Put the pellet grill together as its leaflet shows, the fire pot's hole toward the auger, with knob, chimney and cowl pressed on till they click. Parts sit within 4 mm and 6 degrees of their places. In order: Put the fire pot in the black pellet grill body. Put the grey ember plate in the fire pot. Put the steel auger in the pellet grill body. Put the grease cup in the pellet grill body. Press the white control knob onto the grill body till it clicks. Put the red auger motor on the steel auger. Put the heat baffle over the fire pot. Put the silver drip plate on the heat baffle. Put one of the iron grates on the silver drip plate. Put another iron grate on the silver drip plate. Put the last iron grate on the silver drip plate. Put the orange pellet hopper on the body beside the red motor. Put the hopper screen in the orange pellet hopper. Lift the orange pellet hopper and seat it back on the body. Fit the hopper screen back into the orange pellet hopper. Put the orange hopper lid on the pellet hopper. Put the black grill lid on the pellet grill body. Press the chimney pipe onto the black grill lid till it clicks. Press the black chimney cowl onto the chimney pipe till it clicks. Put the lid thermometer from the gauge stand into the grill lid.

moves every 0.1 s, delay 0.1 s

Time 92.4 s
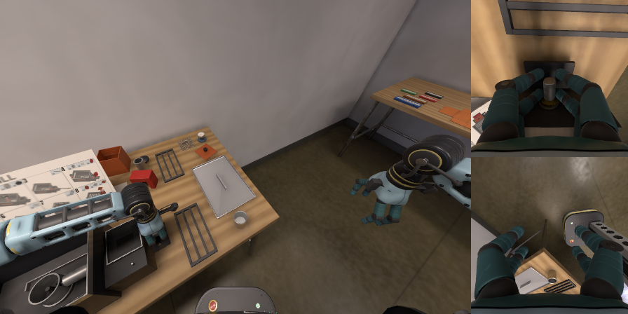C547 R595612309500600500487500401075t519455631i519545631m481545631r481455631e623567238 L428651304491599495550500414015t518516631i519484631m481483631r481517631e376572262 E500547

L494499496
L494499496
L494500496
L494500496
L499500499500500500500m500504499
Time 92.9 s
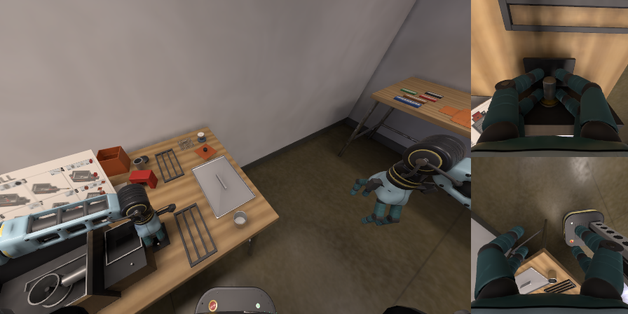C547 R595612308499600500487500401075t519455631i519545631m481545631r481455631e623567238 L426651303491599495550500414015t518516631i519484631m481484631r481516631e375571260 E500547

hold
hold
hold
hold
Lm500505499
L499500499
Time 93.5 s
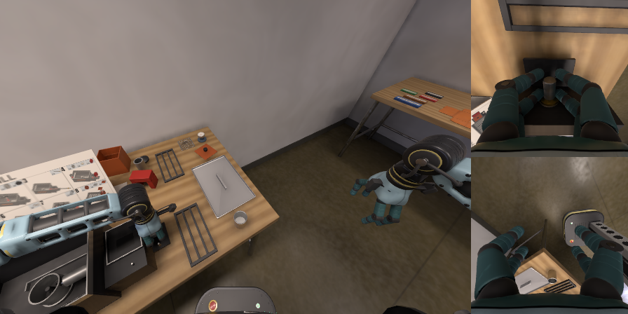C547 R595612309500600500487500401075t519455631i519545631m481545631r481455631e623567238 L427651304491599495550500414015t518516631i519484631m481484631r481516631e375571261 E500547

Lr500495499
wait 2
Lt500503500i500497500m500502499r500498499
Lt500507500i500493500m500497499r500503499
Lm500496499r500504499
Lm500495499r500505499
Lm500495500r500505500
Lm500495500r500505500
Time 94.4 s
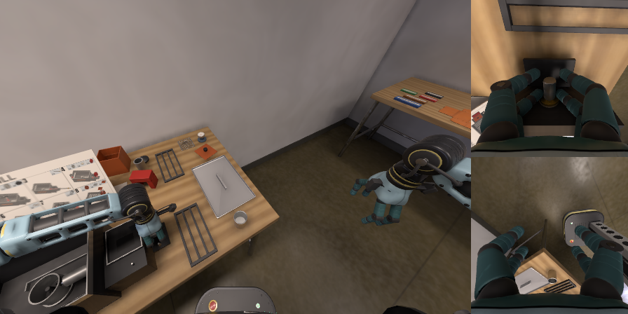C547 R595612309500600500487500401075t519455631i519545631m481545631r481455631e623567238 L427651304491599495550500414029t518523631i519478631m481480630r481520630e376571261 E500547

Lr500504500
L499499499m500498501
L500497499r500501500
L500488499m500501501r500499501
L501477499
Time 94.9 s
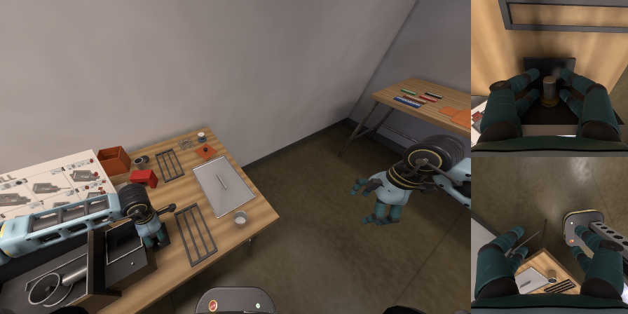C547 R595612309500600500487500401075t519455631i519545631m481545631r481455631e623567238 L427650304491599495550500414029t518523631i519477631m481476631r481524630e376571261 E500547

L505464500500498501500
L511454501500495501500r500499500
L525456505499490501500
L541464508499483501500
L560480512498476502500
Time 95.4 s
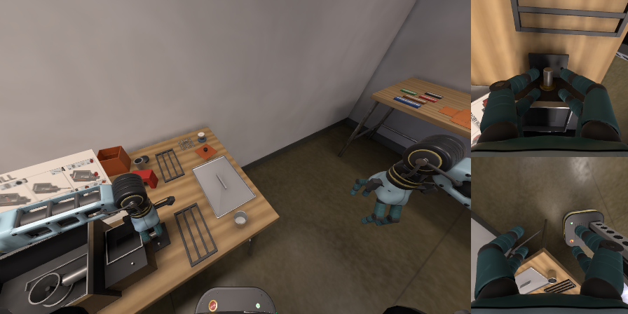C547 R595612309500600500487500401075t519455631i519545631m481545631r481455631e623567238 L431637305491599494555500417029t518523631i519477631m481477631r481523631e376569264 E500547

L575494515498471503500
L584503517497467503500
L589508518497465502500
L591510517497465502500e574527553
L591511516498464502500e576517547
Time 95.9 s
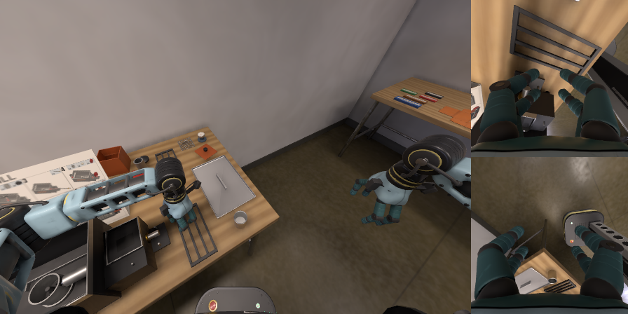C547 R595612309500600500487500401075t519455631i519545631m481545631r481455631e623567238 L459635310491599487583500444029t518523631i519477631m481477631r481523631e398584285 E500547

L590511517498465501500
L588510516498465501500
L579510515498469500500
L568508512499473500500
L549506508500480499500
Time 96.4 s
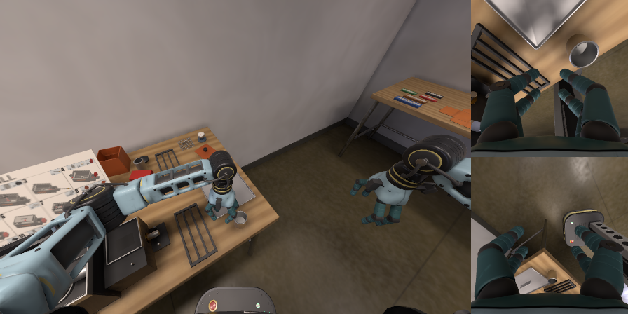C547 R595612308500600500487500401075t519455631i519545631m481545631r481455631e623567238 L489639316495598480598501482029t518523631i519477631m481477631r481523631e422588296 E500547

L531504505500487499500
L515502503
L506501501
hold
hold
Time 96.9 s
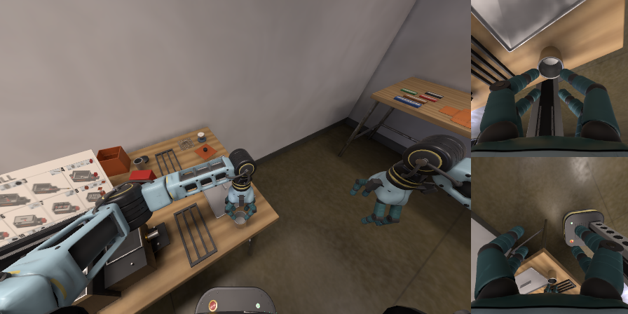C547 R595612308500600500487500401075t519455631i519545631m481545631r481455631e623567238 L503641318499598478600501500029t518523631i519477631m481477631r481523631e433588298 E500547

hold
L499501499t500509500i500491500m500491500r500509500
L499503499501499499500t500511500i500489500m500489500r500511500
L500508499r500510500
L500514499
L500522499501500499500
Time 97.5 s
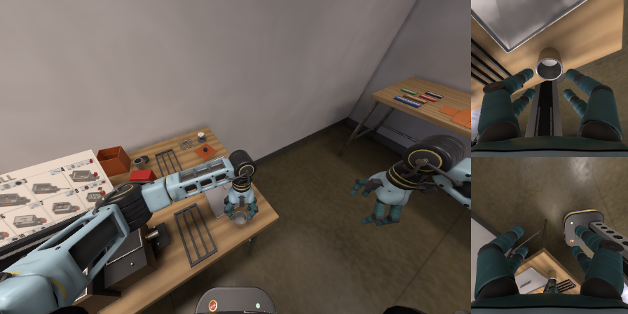C547 R595612308500600500487500401075t519455631i519545631m481545631r481455631e623567238 L503642318500598479600500501049t518533631i519468631m481468631r481532631e433589297 E500547

L500527499
L499529499
L499527499
L499520499
L499512499
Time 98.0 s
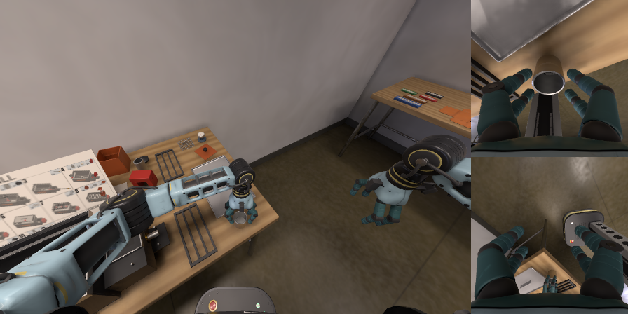C547 R595612308500600500487500401075t519455631i519545631m481545631r481455631e623567238 L503653318501598479600500501051t518534631i519467631m481467631r481534631e434592295 E500547

L499506499
hold
hold
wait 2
Lt500495500i500505500m500505500r500495500
hold
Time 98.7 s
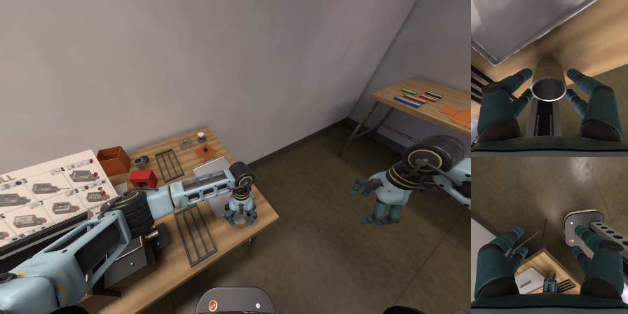C547 R595612308500600500487500401075t519455631i519545631m481545631r481455631e623567238 L503654318501598480600499501051t518533631i519467631m481467631r481534631e434592295 E500547

Lt500495500i500505500m500505500r500495500
Lt500494500i500505500m500506500r500495500
Lt500494500i500505500m500506500r500495500
Lt500497500i500501500m500506500r500495500
Lt500496499i500506499m500506499r500494499
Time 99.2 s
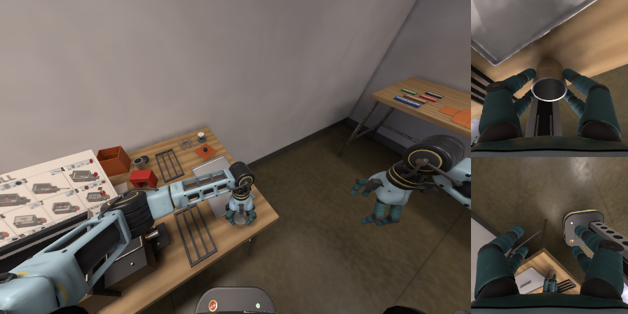C547 R595612308500600500487500401075t519455631i519545631m481545631r481455631e623567238 L503654318501598480600499501038t519526632i519472631m481473632r481528631e434592295 E500547

Lt500490497i500516496m500516495r500485496
Lt500485495i500523493m500523492r500478493
Lt500488496i500518495m500519494r500483495
Lm500518494
L499498499
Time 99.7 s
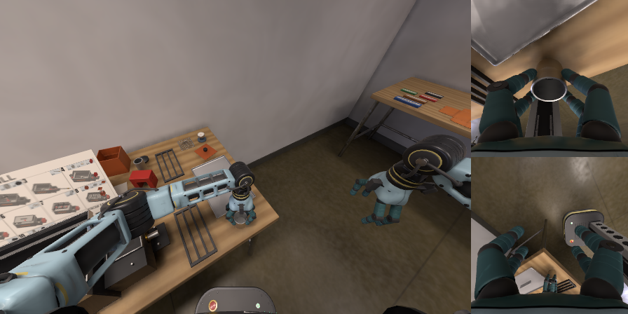C547 R595612308500600500487500401075t519455631i519545631m481545631r481455631e623567238 L503654318501598480600499501034t519524631i519474631m481475631r481525631e434592295 E500547

L499491499
L499481499
L499465499
L499448499e496487508
L493436498500498500500i500518494m500519494r500483495e490483510
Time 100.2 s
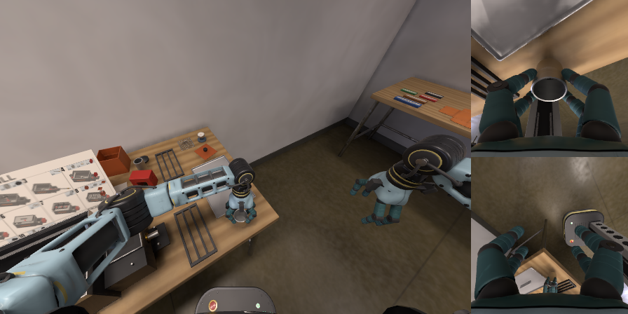C547 R595612308500600500487500401075t519455631i519545631m481545631r481455631e623567238 L503646318501598480600499501034t519525631i519474631m481475631r481525631e433590296 E500547

L484431495500496500500t499487496i500521493m500521493r500481494e480474513
L469436491500492501500t499485495i500523492m500523491r500478492e463467512
L452447486499487501500t499484495i500524492m500524491r500477492e446468504
L436459482499482501500i500524491e430467493
L424468478499479500500e421472479
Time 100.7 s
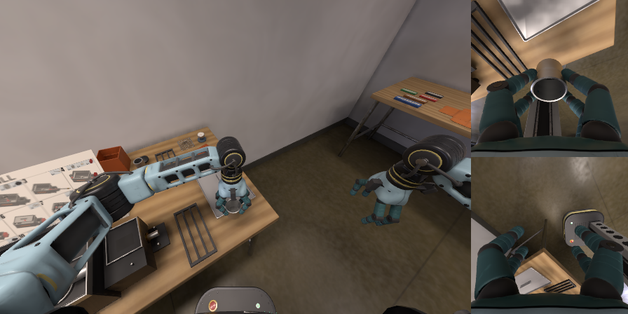C547 R595612308499600500487500401075t519455631i519545631m481545631r481455631e623567238 L492624315503598481599499512034t519524631i519474631m481475631r481525631e418580299 E500547

L417473476499477500500
L414476474498476500500
L412477474498476501500
L412477474498476501500
L412478474498476501500
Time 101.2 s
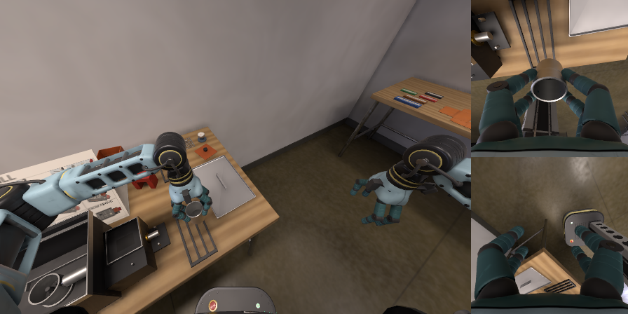C547 R595612308499600500487500401075t519455631i519545631m481545631r481455631e623567238 L461615307510598483591498541034t519524631i519474631m481475631r481525631e387571282 E500547

L412477474499476501500
L413478474499475501500
L413477474499475501500
L413477474499475501500
L413477475499476501500
